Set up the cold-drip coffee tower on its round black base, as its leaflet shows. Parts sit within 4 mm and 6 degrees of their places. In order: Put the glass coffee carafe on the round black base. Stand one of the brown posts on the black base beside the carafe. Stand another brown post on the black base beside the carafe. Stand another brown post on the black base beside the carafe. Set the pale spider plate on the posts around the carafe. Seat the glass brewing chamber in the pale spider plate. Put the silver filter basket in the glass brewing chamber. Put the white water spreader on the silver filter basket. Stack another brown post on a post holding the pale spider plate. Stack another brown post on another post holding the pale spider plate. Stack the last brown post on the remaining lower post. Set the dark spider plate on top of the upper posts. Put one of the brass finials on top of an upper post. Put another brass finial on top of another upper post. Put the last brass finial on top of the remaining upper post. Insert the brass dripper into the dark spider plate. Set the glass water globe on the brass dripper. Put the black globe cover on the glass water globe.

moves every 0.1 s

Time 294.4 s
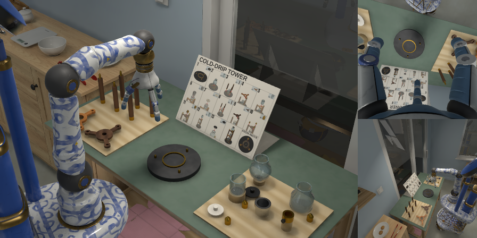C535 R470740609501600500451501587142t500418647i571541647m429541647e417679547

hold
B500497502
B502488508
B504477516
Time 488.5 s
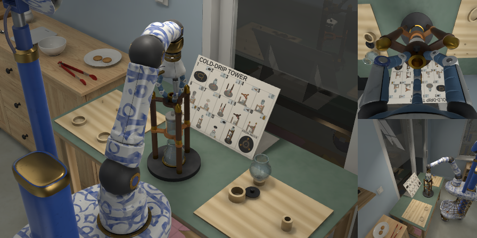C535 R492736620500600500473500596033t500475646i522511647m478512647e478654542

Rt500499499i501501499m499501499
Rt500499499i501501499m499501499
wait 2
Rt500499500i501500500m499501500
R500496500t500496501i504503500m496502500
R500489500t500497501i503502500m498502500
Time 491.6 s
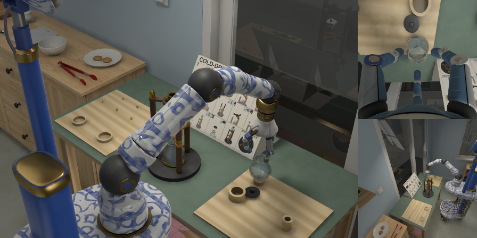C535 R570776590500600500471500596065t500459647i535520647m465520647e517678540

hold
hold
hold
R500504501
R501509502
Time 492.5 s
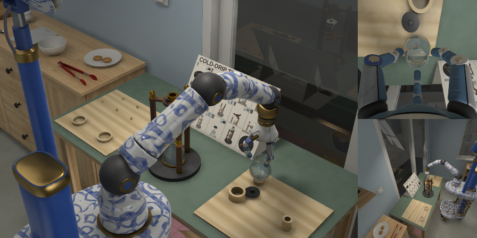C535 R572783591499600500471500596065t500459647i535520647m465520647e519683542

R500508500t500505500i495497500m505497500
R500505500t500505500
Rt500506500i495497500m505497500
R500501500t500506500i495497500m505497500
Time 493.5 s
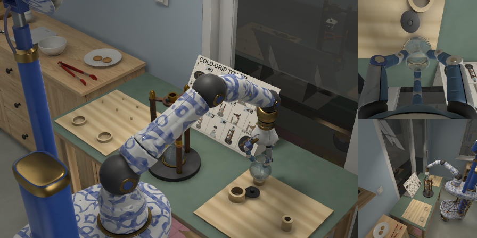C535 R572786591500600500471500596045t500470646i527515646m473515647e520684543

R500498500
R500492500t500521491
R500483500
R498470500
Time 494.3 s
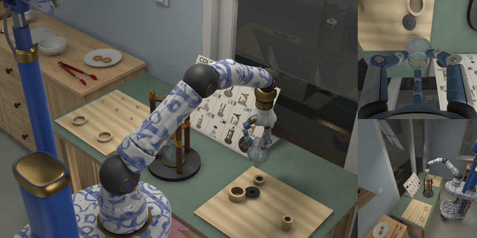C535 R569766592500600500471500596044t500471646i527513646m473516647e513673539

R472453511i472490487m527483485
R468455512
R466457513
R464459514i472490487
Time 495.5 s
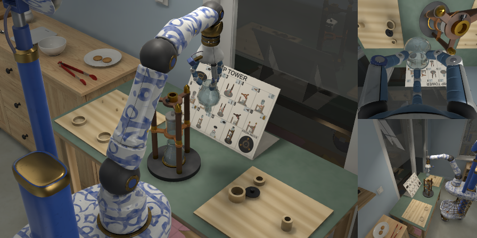C535 R521714609500600501471500596044t500471646i525515646m471516647e485654536

R456472517
R455474518
R455478517
R459485515
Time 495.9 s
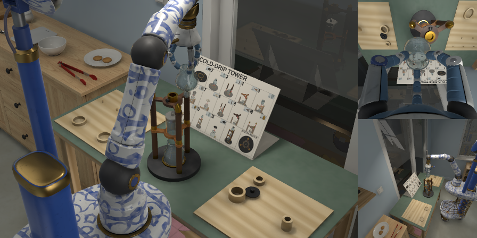C535 R502703616500600500471500596044t500472646i525516646m471516647e479653540

R466494512
R479503508
R489507504m531484485
R497506501
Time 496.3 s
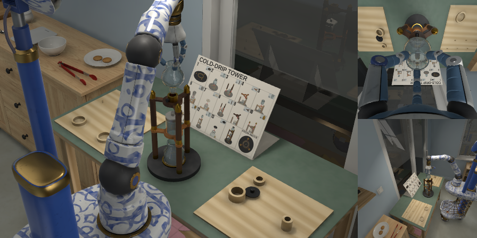C535 R492704620500600500471500596044t500472646i525516646m471516647e476654542

hold
hold
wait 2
Rt499518493m531485484
R500500499
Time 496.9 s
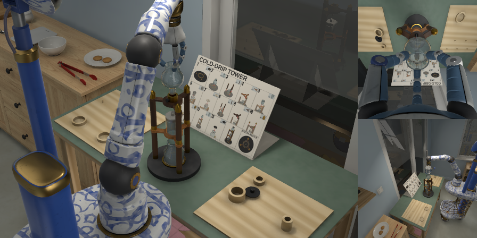C535 R492704620500600500471500596044t500472646i525516646m471516647e476653541

R500500498499500500500
R500500498
R500501499
R500504499500500501500
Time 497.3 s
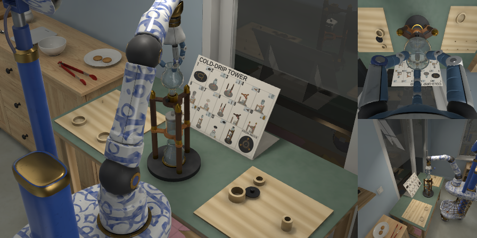C535 R492705619500600499471501596044t500472646i525516646m471516647e476653541

R500505499
R500505499
R500499500t499517493
hold
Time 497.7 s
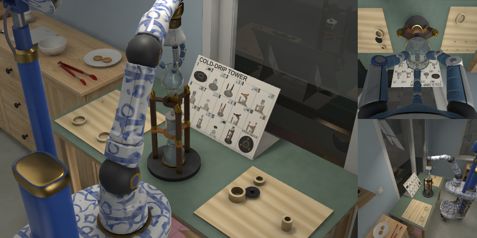C535 R492705619499600499471500596044t500472646i525516646m471516647e477653541

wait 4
R500501500t499516494i474491489m532485484
R500503500
hold
hold
R500500500
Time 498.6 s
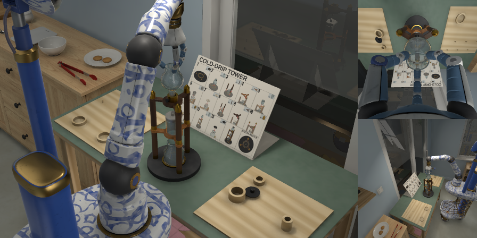C535 R492706619499600499471500596044t500472646i525516646m471516647e477653541

R500498500
R500498500
R501498500
R501501499
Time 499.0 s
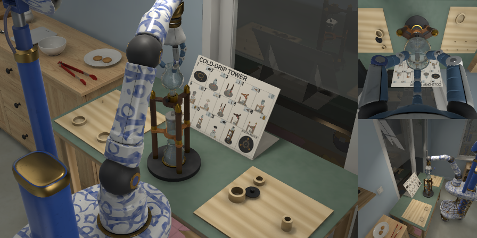C535 R492705619499600499471501596045t500472646i525516646m471517647e477654541

R501503499
R500502500
R500501500t499515494m532485483
R500500500
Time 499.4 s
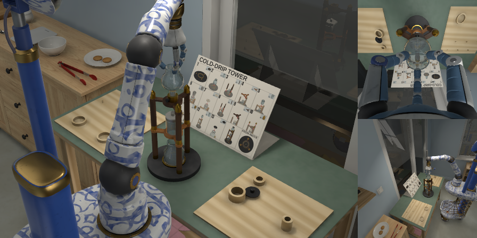C535 R493706619499600499471501596045t500472646i525516646m471517646e477653541

hold
hold
R500502500
R500504500
R500504500t499515495i474492489
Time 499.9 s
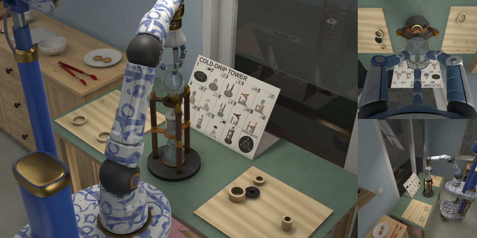C535 R493707619499600499471501596045t500472646i525516646m472517646e477653541

R500504499t499515495
R500505499t499515495
R500505499t499515494m532486483
R500505500t499515494
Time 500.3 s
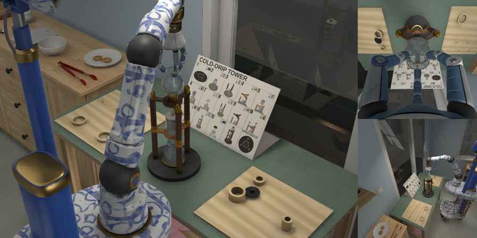C535 R493710619499600499471501596045t500472646i525516646m472517646e477653541

R500504500t499514494
R500499500t499514495
Rt499514495
Rt499514495
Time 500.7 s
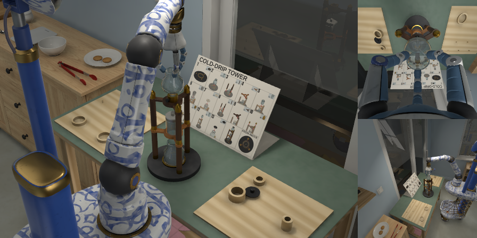C535 R493710619499600499471501596045t500472646i525516646m472517646e477653541

Rt499514495
Rt499514495i474493489
Rt499514495
R500500500t499512495i477493491m527487487
Rt500505498i490497497m512494496
Rt500499500i500500501m500500501
Rt500499500i501501500m500501500
Rt500498500i501501500m499501500
Rt500498500i501501499m499501499
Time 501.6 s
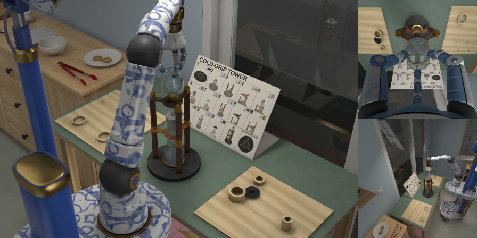C535 R493710619499600499471501596050t500470646i528517647m469519647e477653541

Rt500497500i502502500m498501500
Ri502502500m498501500
Rt500498500m499500500
Rt500498500m501499500
Rt500497500i502500500m501499500
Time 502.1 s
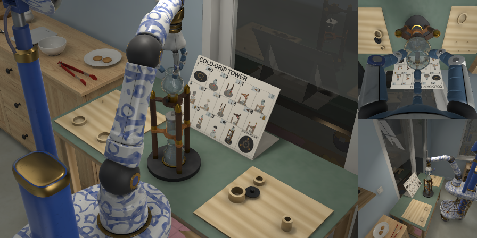C535 R493710619499600499471501596055t500466646i530519647m468519646e477653541

R501493499t500494500i504501500m498501500
R502486499t500501500i499498500m501499500
R509480494500501500500t500508500i493495500m506496500
R520479487500502500500t500511500i490494500m510494500
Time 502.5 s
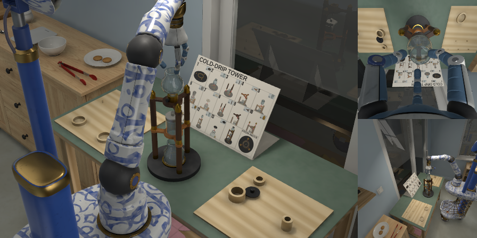C535 R495704617499600499472501596048t500469646i528516647m471517647e477653540

R533487479500503500500t500510500i491494500m510494500
R543500473500503499500t500503499i495497498m505497498
R547513470500503499500t500500501i499500500m501499500
R546520471500504500500t500500501i499499500m501499500
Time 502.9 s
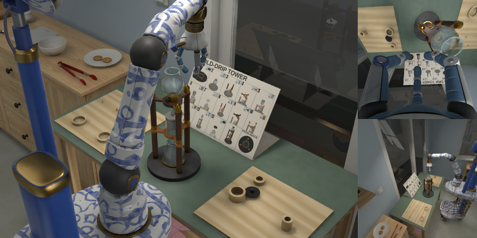C535 R513705607499600500476500597035t500474646i521512646m478513646e480651534

R544526472500504500500t500508497i490494496m510494496
R543530473500504499500t500503500i498499501m502499501
R541532474500505499500t500505499i495498499m504497499
R539535475500505499500t500497502i504502502m497502502
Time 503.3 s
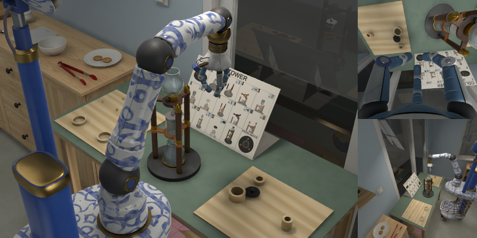C535 R530718596499600500482500598024t500479646i516510645m483510645e484651530

R536538477500505499500t500498501
R534540478500505499500
R532542479500505499500
R532545480500506499500
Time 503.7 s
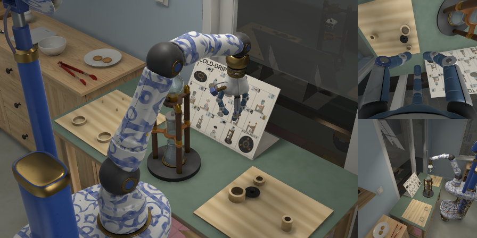C535 R545736587499600499489500599029t500477647i520511646m481511646e491653529

R529546481500506499500
R526548483500505499500
R523550484500505499500
R522551486501505499500
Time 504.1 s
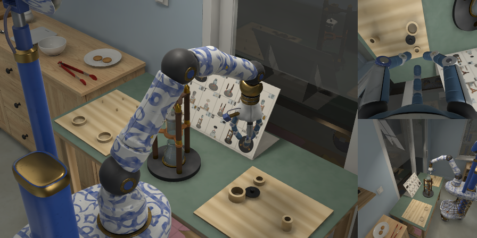C535 R555754581499600499496501600030t500477647i520511646m481512646e500659531

R519553488501504499500
R516554490500504499500
R513555492500504499500
R510556493500504499500
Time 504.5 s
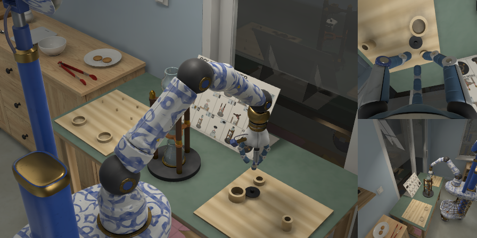C535 R563780576500600500502500600030t500477647i520511646m481512646e510668535

R506552495500503499500
R503545498501502499500
R501533500
R501522499500501499500
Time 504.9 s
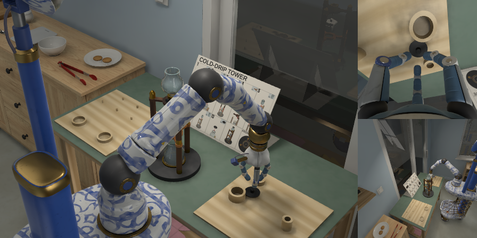C535 R564797575500600500505500600030t500477647i520511646m481512646e517677539

R500510500
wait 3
R500500500
hold
hold
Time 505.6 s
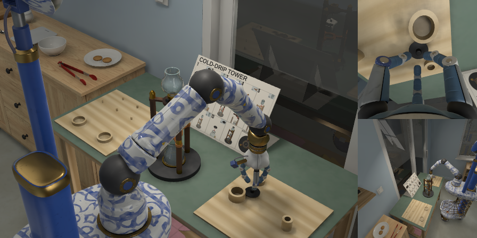C535 R564798575501600500505500600030t500477647i520511646m481512646e518679540

R499506501
R498513501
R499517501
R499517501t500503500i498499500m502499500
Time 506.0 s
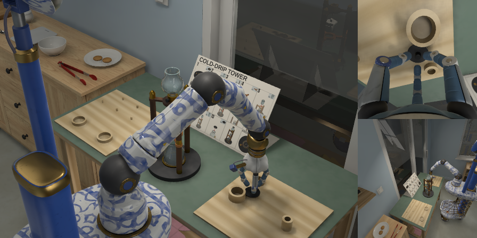C535 R564804575500600500505500600030t500477647i520511646m481512646e519682541

R499514501t500505500i496498500m504498500
R500508501t500505500i496498500
Rt500505500i496498500m504498500
Rt500505500i496498500m504497500
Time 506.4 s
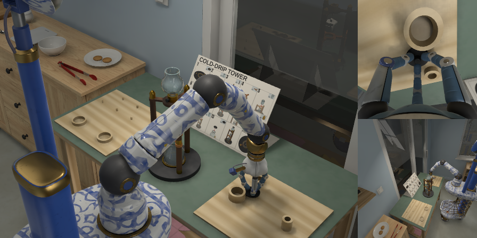C535 R564807576501600500505500600019t500483647i515509647m485509646e520684542

R500500500t500505500i496498500
Rt500505500i496498500m504497500
Rt500505500i496498500m504498500
Rt500503498i496498498m504498498
Rt500508495i489494493m510494493
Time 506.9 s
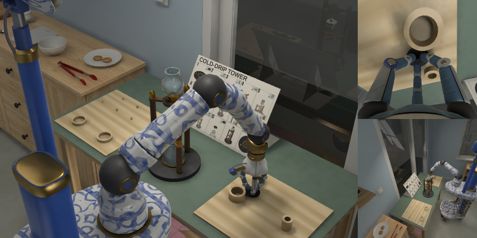C535 R564807575501600500505500600012t500487647i513507647m488507647e520684542

Rt500514492i482490489m517490489
R500498500t500515492i482489488m518490488
R500492500
R500484500
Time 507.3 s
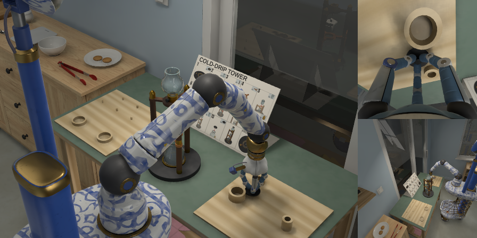C535 R564805576501600500505500600010t500488646i512507646m488507646e520683542

R499470500m517490489
R499458500500499501500
R497450501500498501500
R496447503500497500500
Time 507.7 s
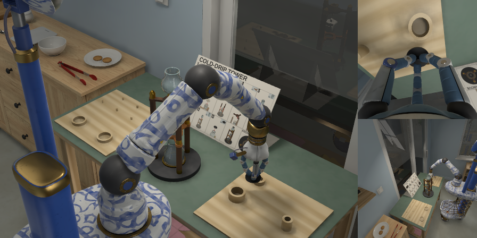C535 R563787576501600500504500600010t500488646i512507646m488507646e515674538

R493445505500497500500
R490446507500497501500
R487446509500496501500
R485447510500495501500
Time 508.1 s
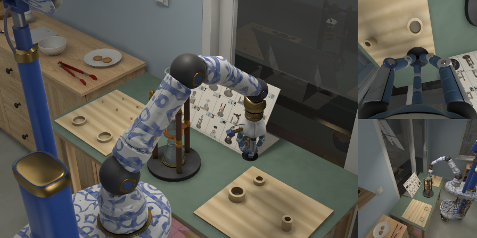C535 R558764579501600501499499600010t500488646i512507646m488507646e505663533

R482448512499495500500
R480451513499496500500
R477452515500496501500
R476453516500495501500
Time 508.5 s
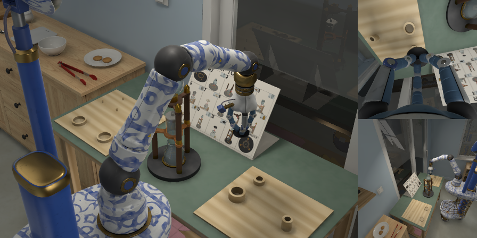C535 R549744584501600501493499600010t500488646i512507646m488507646e496656530

R474454518500495501500
R472456519499495501500
R470458520499495501500
R469460520500495500500
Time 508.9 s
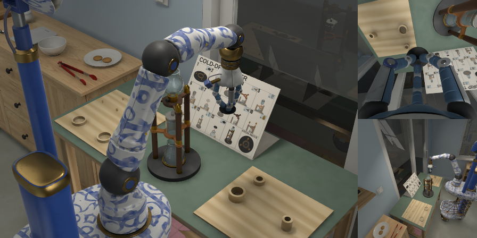C535 R537725592501600500485500599010t500488646i512507646m488507646e488652529

R466461521500495500500
R465463523500495501500
R464465524500495501500
R463468524500496501500
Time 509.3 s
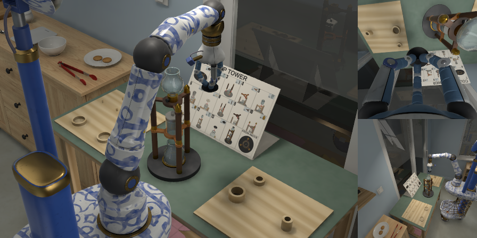C535 R522710601501600500479500598010t500488646i512507646m488507646e482650530

R461471525500496500500
R459473526500496500500
R457477527500496501500
R457481527500497501500
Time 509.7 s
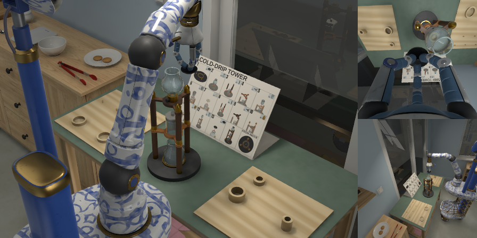C535 R505699612501600500474500596010t500488646i512507646m488507646e479651535

R462491525500497501500
R468499521
R480507512
R490509505500499500500
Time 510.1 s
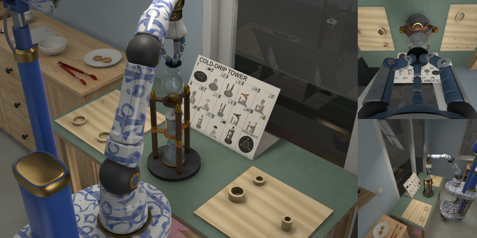C535 R493700619500600500471500596010t500488646i512507646m488507646e476653541

R497507501
hold
hold
hold
hold
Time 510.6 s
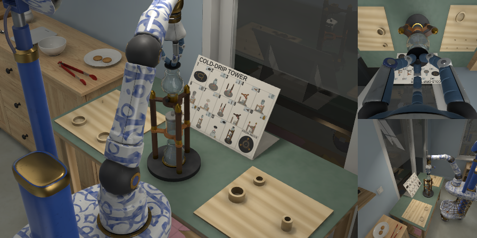C535 R493701619500600500471500596010t500488646i512507646m488507646e476653541

R500501500
R499503501
R499504501
R499505500
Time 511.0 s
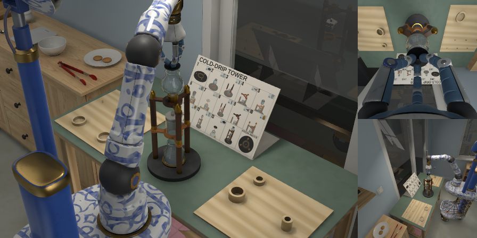C535 R493702619500600500471500596010t500488646i512507646m488507646e476653541

R499505500
R499505500
R499505500
R500505500
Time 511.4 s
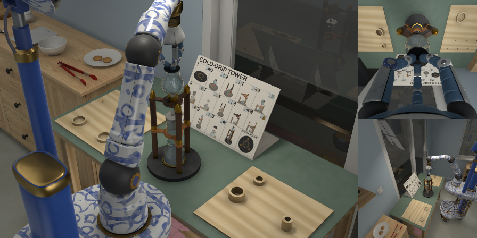C535 R492705619500600500471500596010t500488646i512507646m488507646e476653541

R500505500
R500505500
R500504499
R500502499
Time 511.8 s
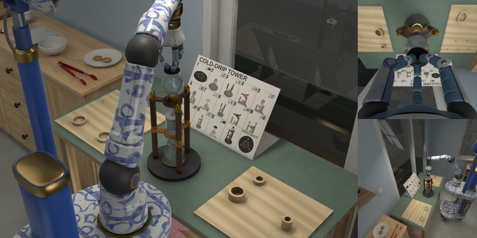C535 R492706619500600500471500596009t500489646i511507646m488507646e476653541

hold
hold
R500500500
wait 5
Rt500510495i487493493m512493493
Rt500503498i496498498m504498498
Rt500499500i501500500m499500500
Rt500499500i501500500m499500500
Rt500498500i501501500m499501500
Rt500498500i502501500m498501500
Rt500498500
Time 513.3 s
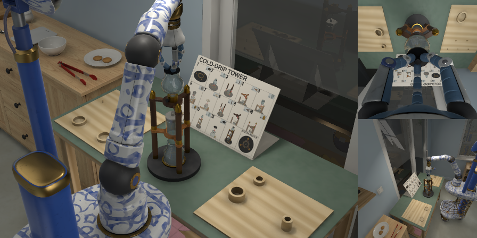C535 R492706619500600500471500596015t500486646i514508646m486508646e476653540

Rt500498500
R501499500t500496500i503502500m498501500
R501494500t500488500i509505500m492504500
R499488498t500484500i513507500m488507500
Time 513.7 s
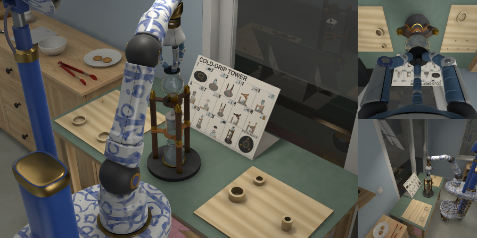C535 R493705619500600500471500596024t500480646i517510646m483510646e476653541

R496485488t500483500i515509500m484509500
R492485476t500484501i516509501m483510501
R489487462t500488500
R487490455t500493500i506504500m494504500
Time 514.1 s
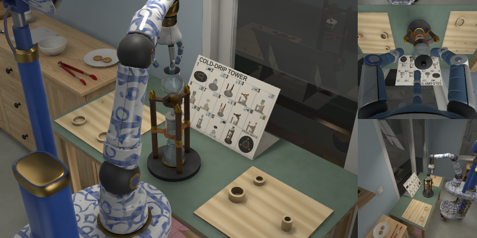C535 R489699608501600501471500596067t500458647i536521647m464521647e472648531

R487494457499500500500
R489497463
R492499475
R495499485
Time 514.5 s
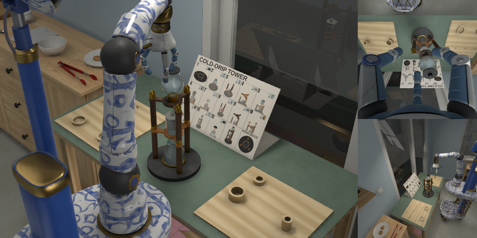C535 R485698594501600500471500596070t500457646i537522647m463522646e464643517

R498500493
R500500498
hold
hold
